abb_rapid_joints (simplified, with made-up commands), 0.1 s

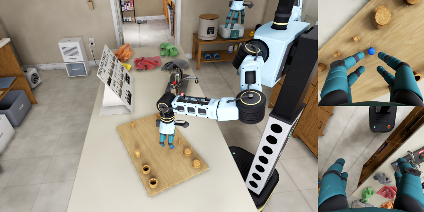R joints -21 133 52 114 -45 92 142, 363 -192 369, 0 0 -100, 0 100 0, 112, tips 19 -66 131, 19 66 131, -19 66 131, -19 -66 131. L joints 106 128 -116 107 76 -81 -74, 206 586 48, 0 0 -100, -56 83 0, 29, tips 19 22 131, 19 -22 131, -19 -22 131, -19 22 131. Torso joints 730. Base. Camera -259 1073 767, 58 -55 -61, -71 -70 -4
T_ROB_R: MoveAbsJ [-21.4,133.0,52.2,114.1,-44.8,91.5,142.2], v10, fine, tool0;
T_ROB_R: g_MoveTo 111.7;
T_ROB_R: Set_thumb [18.6,-65.9,131.1];
T_ROB_R: Set_index [18.6,65.7,131.2];
T_ROB_R: Set_middle [-18.6,65.7,131.2];
T_ROB_R: Set_ring [-18.6,-65.7,131.2];
T_ROB_L: MoveAbsJ [106.3,128.4,-115.8,107.2,76.4,-81.1,-74.1], v10, fine, tool0;
T_ROB_L: g_MoveTo 28.6;
T_ROB_L: Set_thumb [19.0,22.5,131.4];
T_ROB_L: Set_index [18.6,-22.3,131.2];
T_ROB_L: Set_middle [-18.6,-22.1,131.1];
T_ROB_L: Set_ring [-18.6,21.8,131.2];
Set_torso [729.5];
Set_base [0.0,0.0,0.0];

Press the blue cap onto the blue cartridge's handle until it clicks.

T_ROB_L: MoveAbsJ [107.6,128.0,-119.8,105.6,75.1,-78.1,-74.1], v200, fine, tool0;
T_ROB_L: g_MoveTo 28.4;
T_ROB_L: Set_index [18.6,-22.4,131.1];
T_ROB_L: Set_middle [-18.6,-21.3,131.0];
T_ROB_L: Set_ring [-18.6,21.8,131.1];
